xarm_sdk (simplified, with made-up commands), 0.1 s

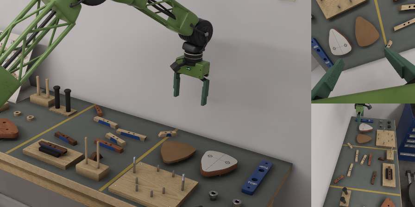R 958 -236 234, 0 0 -100, 0 100 0, 104. Base. Camera -346 -1029 883, 74 53 -41, 60 -80 4
arm.set_servo_cartesian([958.4, -236.1, 233.7, 180.0, 0.0, -180.0])
arm.set_gripper_position(850)
base.move(0.0, 0.0, 0.0)

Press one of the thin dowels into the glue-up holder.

arm.set_servo_cartesian([958.2, -236.2, 234.0, 180.0, 0.0, -180.0])
base.move(0.0, -0.2, 0.0)
